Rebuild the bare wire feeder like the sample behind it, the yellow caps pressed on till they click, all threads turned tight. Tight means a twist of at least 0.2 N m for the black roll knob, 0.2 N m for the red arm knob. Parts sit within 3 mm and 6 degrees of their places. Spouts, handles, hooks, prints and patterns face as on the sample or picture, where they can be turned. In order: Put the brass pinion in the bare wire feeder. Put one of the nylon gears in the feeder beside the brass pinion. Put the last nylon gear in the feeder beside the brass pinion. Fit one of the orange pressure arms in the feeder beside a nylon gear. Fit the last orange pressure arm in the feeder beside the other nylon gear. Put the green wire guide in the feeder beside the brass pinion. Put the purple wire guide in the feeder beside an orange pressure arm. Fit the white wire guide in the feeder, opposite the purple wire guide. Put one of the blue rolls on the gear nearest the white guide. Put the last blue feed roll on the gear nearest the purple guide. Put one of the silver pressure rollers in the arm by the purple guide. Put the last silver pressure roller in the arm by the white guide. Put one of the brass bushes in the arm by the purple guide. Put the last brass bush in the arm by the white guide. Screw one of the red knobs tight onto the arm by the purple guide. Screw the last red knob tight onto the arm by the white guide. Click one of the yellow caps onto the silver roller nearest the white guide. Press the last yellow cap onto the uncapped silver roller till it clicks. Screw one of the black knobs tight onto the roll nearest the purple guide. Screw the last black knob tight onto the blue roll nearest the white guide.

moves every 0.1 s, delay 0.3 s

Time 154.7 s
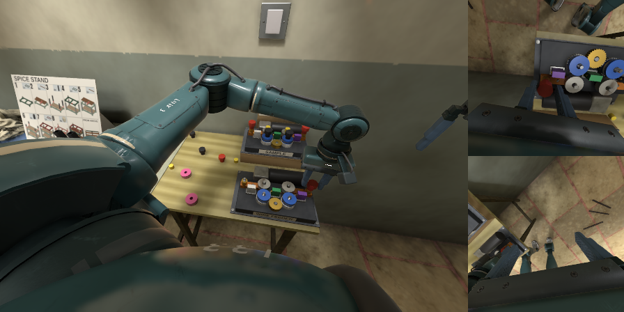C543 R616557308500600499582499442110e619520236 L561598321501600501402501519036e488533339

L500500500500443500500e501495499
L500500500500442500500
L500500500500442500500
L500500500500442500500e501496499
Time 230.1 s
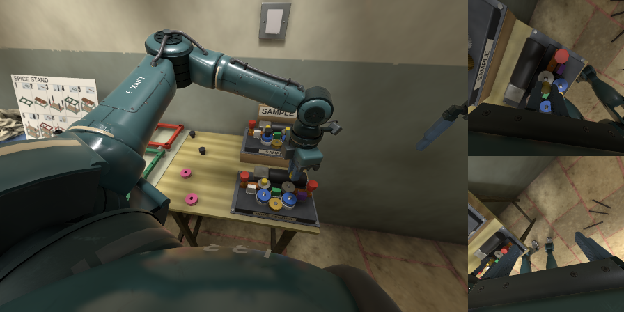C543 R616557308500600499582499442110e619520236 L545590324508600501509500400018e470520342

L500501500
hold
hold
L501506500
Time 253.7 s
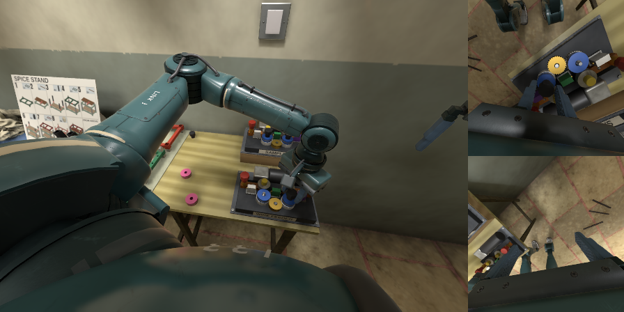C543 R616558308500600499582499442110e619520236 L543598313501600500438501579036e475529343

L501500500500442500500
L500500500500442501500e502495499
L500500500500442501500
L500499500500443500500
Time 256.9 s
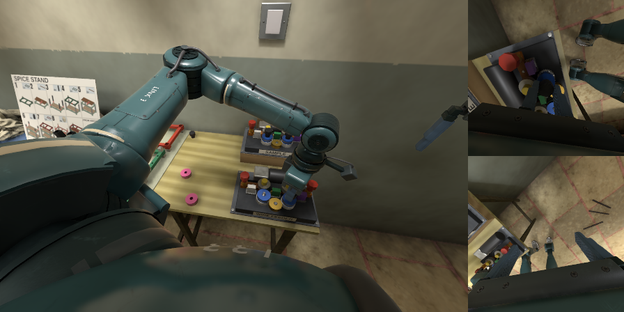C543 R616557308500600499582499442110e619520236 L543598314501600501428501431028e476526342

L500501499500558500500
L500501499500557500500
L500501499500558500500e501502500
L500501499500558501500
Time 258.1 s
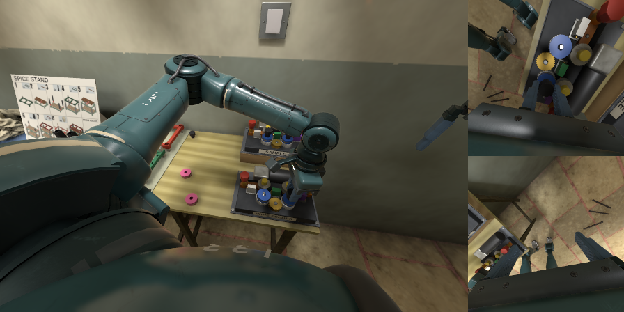C543 R616557308500600499582499442110e619520236 L543598313501600500511500599028e475530343

L500501499500476500510e502497499
L500501499500453500508
L500501500500442500500
L500500501500442500500e499497500
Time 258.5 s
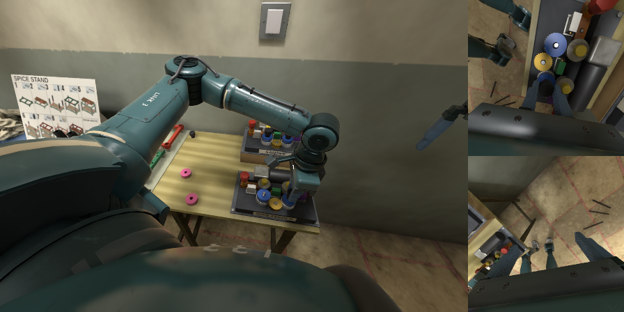C543 R616557308500600499582499442110e619520236 L543598314501600500515499599028e475530343

L500499501500442500500
L500499500500442500500
L500500500500442500500e501496499
L500500500500443500500
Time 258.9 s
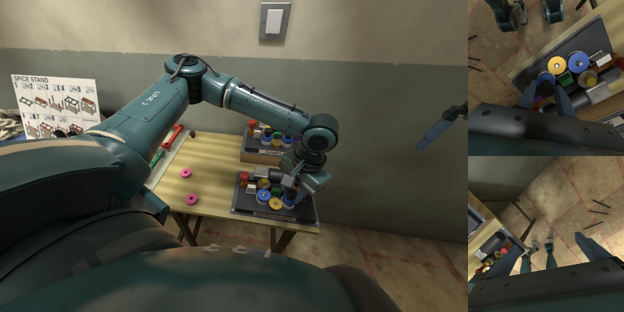C543 R616557308500600499582499442110e619520236 L543598313501600500438501578036e475529343

L501500500500442500500
L500500500500442501500e502496499
L500500500500442501500
L500500500500443500500
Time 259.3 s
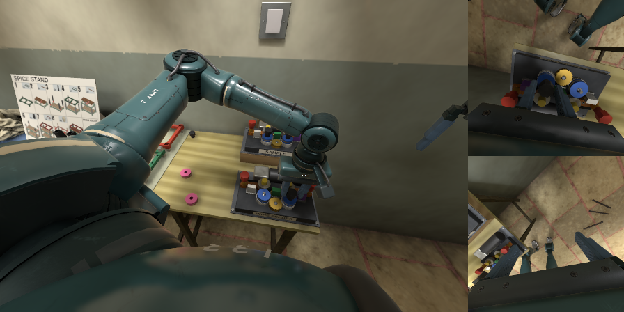C543 R616557308500600499582499442110e619520236 L543598313501600500400501507036e475527343

L500500500500443500500e501495499
L500500500500442500500
L500500500500443500500
L500500500500442500500e500495499
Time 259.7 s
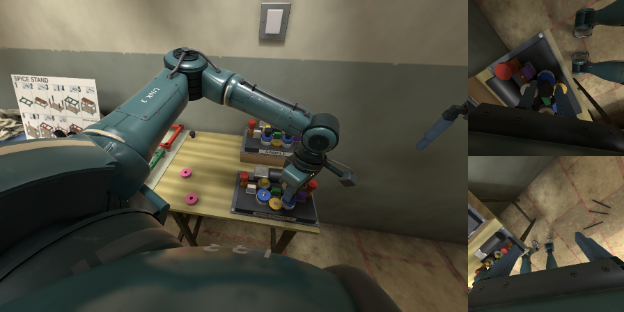C543 R616557308500600499582499442110e619520236 L543598313501600500428501430036e476527343

L500500501500441500500
L500499500500442500500
L500500500500443500500e503495498
L500500500500442501500
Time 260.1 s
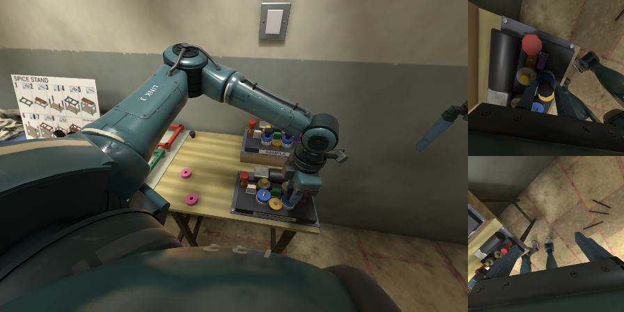C543 R616557308500600499582499442110e619520236 L543598313501600500503500400036e476525342

L500500500500442500500
L500500500500443500500e501494498
L500500500500442500500
L500500500500450500486
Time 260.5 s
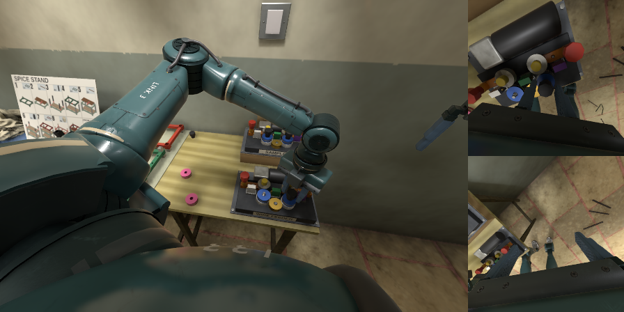C543 R616557308500600499582499442110e619520236 L543598313500600500576500435036e477523342

L500500500500489500500
L500500500500530500500e499501501
L500500500500553500500
L500500500500558500500
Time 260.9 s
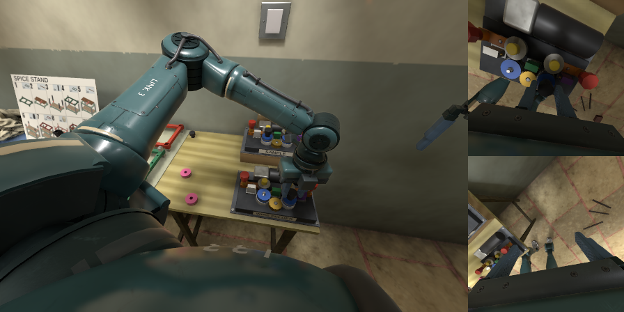C543 R616557308500600499582499442110e619520236 L543598313500600500600500502031e477520341

L500500500500558500500e499504501
L501500500500558500500
L501500500500558500500
L501500500500558500500e500505501
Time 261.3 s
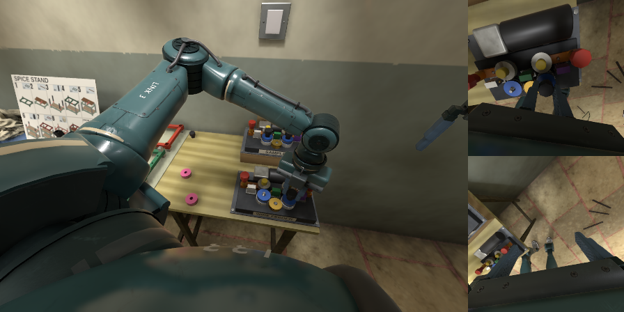C543 R616557308500600499582499442110e619520236 L543598313500600500576500435028e477522341

L501500500499558500500
L501500500499558500500e499503501
L501500500499558500500
L501500499499558500500
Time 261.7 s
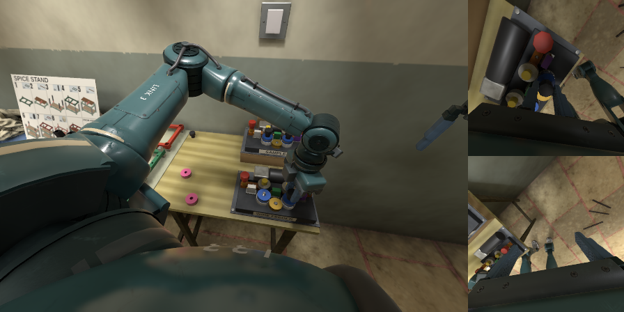C543 R616557308500600499582499442110e619520236 L543598313501600501503501400028e476524342

L501500499499557500500e499504501
L501500499499557500500
L500500499499558500500
L500500499499558500500e500502500
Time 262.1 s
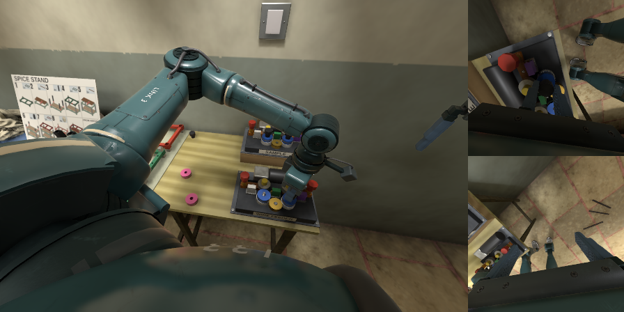C543 R616557308500600499582499442110e619520236 L543598314501600501428501431028e476526342

L500500499499559500500
L500500499500557500500
L500500499500557501500e502503500
L500500499500558501500
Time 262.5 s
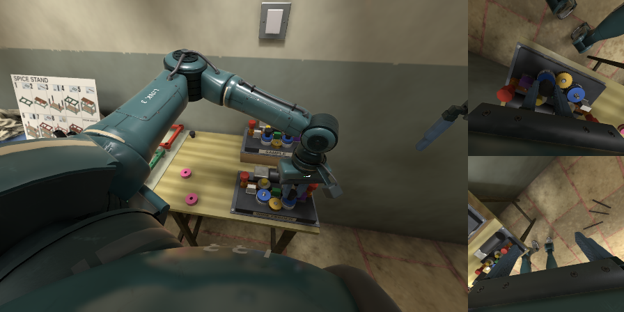C543 R616557308500600499582499442110e619520236 L543598314501600501400501508028e475527343

L500500499500558500500
L500500499500559500500e500501500
L500500499500559500500
L500500499500554500500
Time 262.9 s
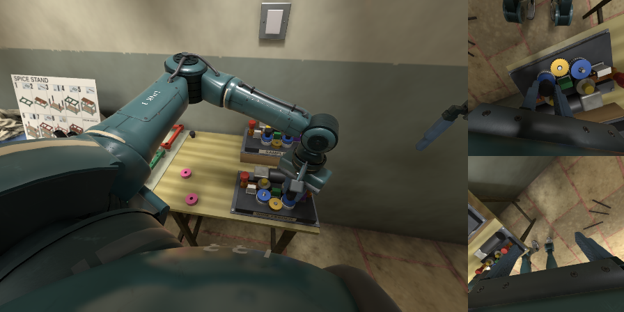C543 R616557308500600499582499442110e619520236 L543598314501600500438500578028e475529343

L500500499500534500500
L500500499500514500500
hold
hold
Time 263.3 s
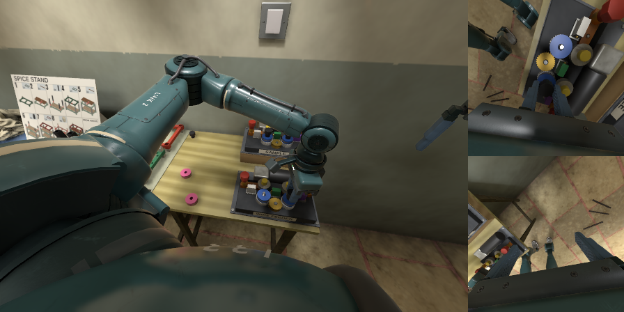C543 R616557308500600499582499442110e619520236 L543598313501600500511500599028e475530343

L500500499500477500510e502497499
L500500499500453500508
L500500500500443500500
L500501501500443500500e501496499
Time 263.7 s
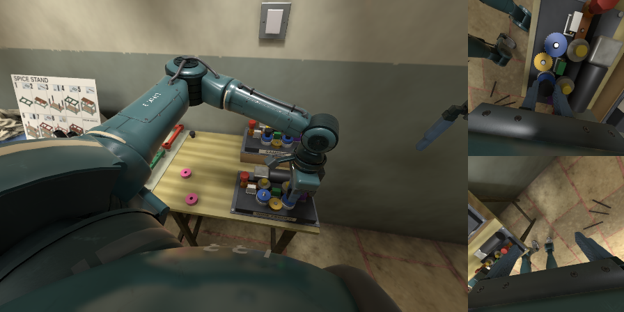C543 R616557308500600499582499442110e619520236 L543598313501600500514500599028e475530343

L500500501500442501500
L500499500500442500500
L500500500500442500500
L500501500500443500500e502497499
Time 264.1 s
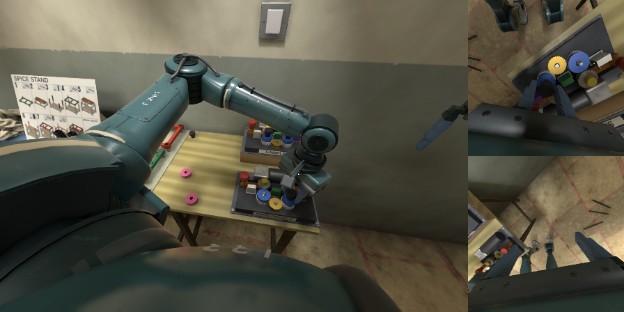C543 R616557308500600499582499442110e619520236 L543598313501600500438500579036e475529343

L500500500500442500500
L500499500501442500500e501494499
L500500500500442501500
L500500500500442500500e501495499
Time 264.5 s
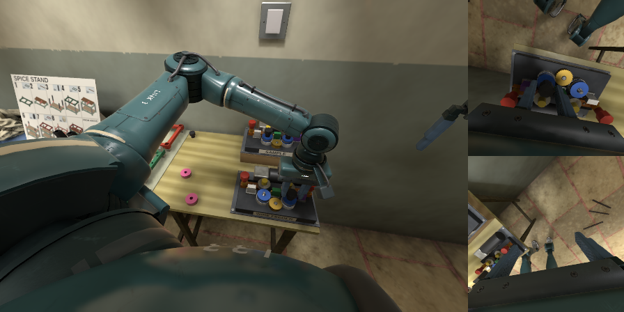C543 R616557308500600499582499442110e619520236 L543598313501600500400501506036e475528343

L500500500500443500500
L500500500500443500500
L500500500500442500500e501495499
L500500500500442500500
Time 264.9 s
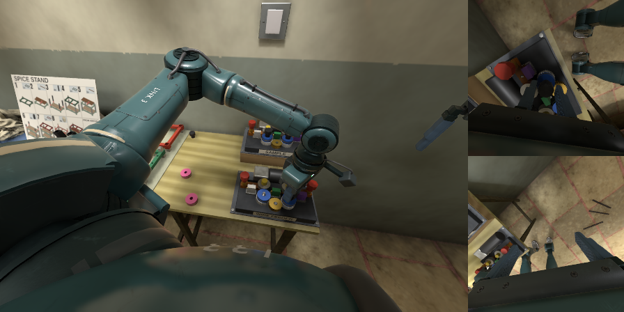C543 R616557308500600499582499442110e619520236 L543598313501600501428501431036e476527342

L500500500500443500500
L500500501500442500500e500495499
L500500501500442500500
L500500500500443500500
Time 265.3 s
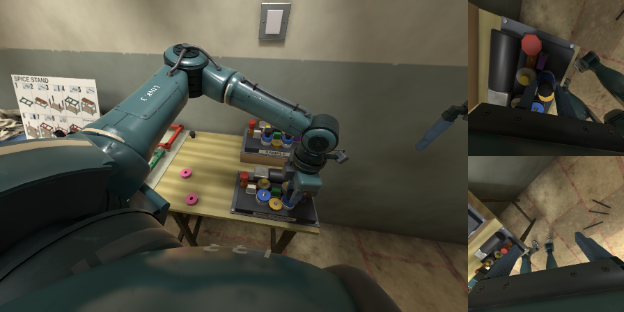C543 R616558308500600499582499442110e619520236 L543598313501600501503500400036e476525342

L500500499500442500500e502494498
L500500500500442500500
L500499500500442500500
L500500500500450500486e500494499
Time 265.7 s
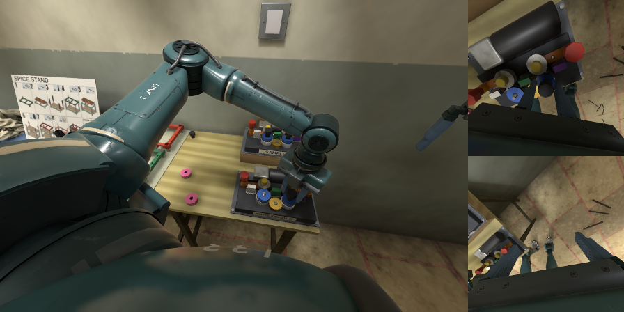C543 R616557308500600499582499442110e619520236 L543598313501600500576500435036e476523342

L500500500500488500500
L500500500500531500500
L500500500500553500500e498506502
L500500500500557500500
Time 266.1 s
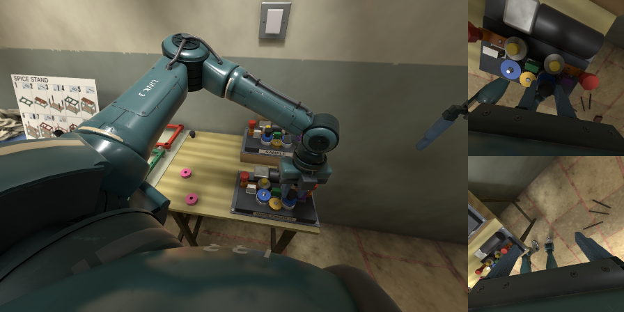C543 R616557308500600499582499442110e619520236 L543598313500600500600500502031e477521341

L500500500499558500500e499504501
L500500500499558500500
L501500500500558500500
L501500500500558500500e500505501
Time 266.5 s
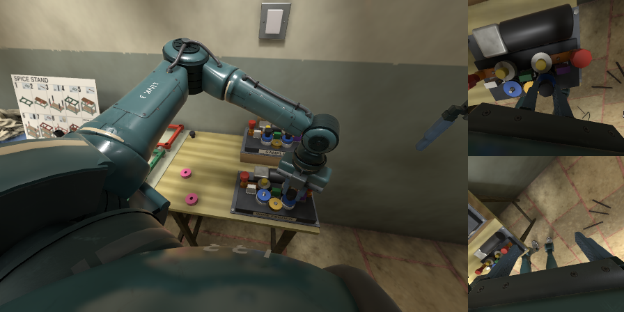C543 R616557308500600499582499442110e619520236 L543598313500600501576500435028e477523342

L501500500499558500500
L500500500499557500500e498502501
L500500500499558500500
L501500499499558500500
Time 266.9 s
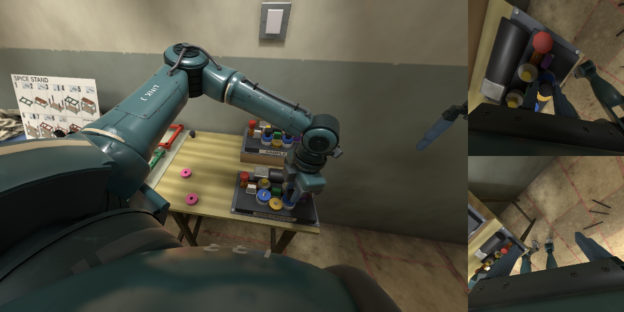C543 R616557308500600499582499442110e619520236 L543598313500600501502501400028e476525342

L501500499499557500500e499504501
L500500499499557500500
L500500499499558500500
L500500499499558500500e501504500
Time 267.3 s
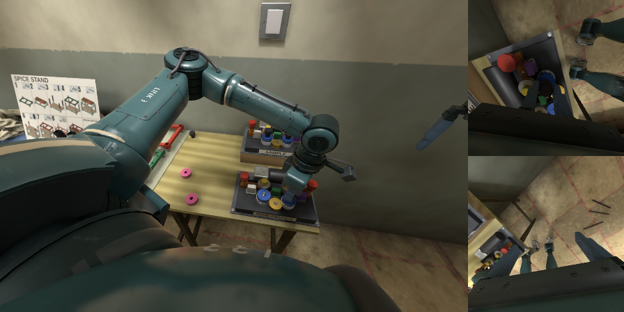C543 R616557308500600499582499442110e619520236 L543598314501600501428501431028e476526342

L500500499499557500500
L500500499499557500500e500500500
L500500499500558501500
L500500499500558501500
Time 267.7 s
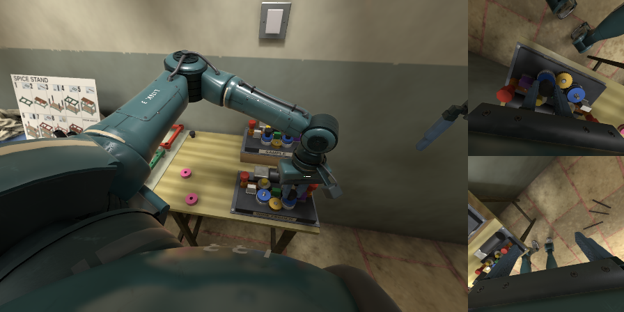C543 R616557308500600499582499442110e619520236 L543598314501600501400501507028e475528343

L500500499500558500500
L500500499500558500500e500501500
L500500499500559501500
L500500499500554500500
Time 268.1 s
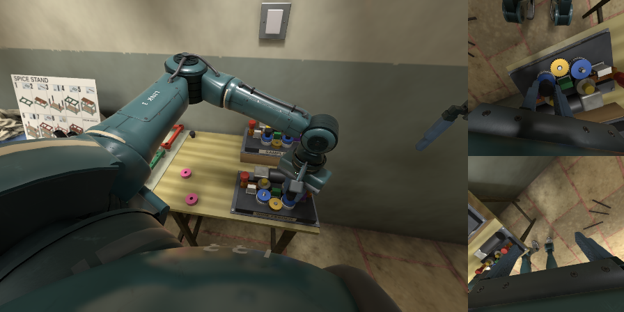C543 R616557308500600499582499442110e619520236 L543598313501600500438500578028e475529343

L500500499500534500500
L500500499500513500500
hold
hold
